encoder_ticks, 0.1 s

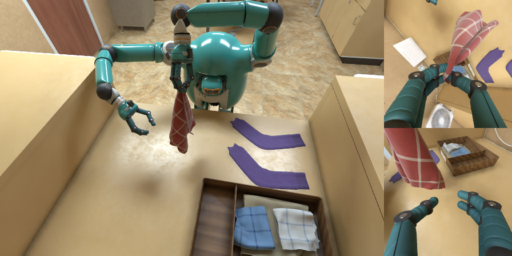R joints 78 91 -60 102 145 -51 29, 505 -221 214, 23 79 -57, 96 -28 1, 36, tips 0 -27 146, 12 26 147, -12 26 147. L joints 156 34 -94 81 -71 89 -135, 463 -55 418, 55 10 -83, -73 54 -42, 0, tips 0 1 142, 12 -5 145, -12 -5 145. Torso joints 459. Base. Camera 1010 120 878, -62 -17 -77, -22 98 -5
2934,3085,1360,3207,3694,1463,2373,36,0,-27,146,12,26,147,-12,26,147,3819,2430,984,2973,1238,3058,508,0,0,1,142,12,-5,145,-12,-5,145,459,0,0,2048

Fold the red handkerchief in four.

2943,3070,1362,3185,3693,1430,2365,36,0,-28,146,12,26,147,-12,27,147,3814,2442,994,2987,1236,3061,453,0,0,-13,133,12,10,138,-12,9,138,459,0,0,2048
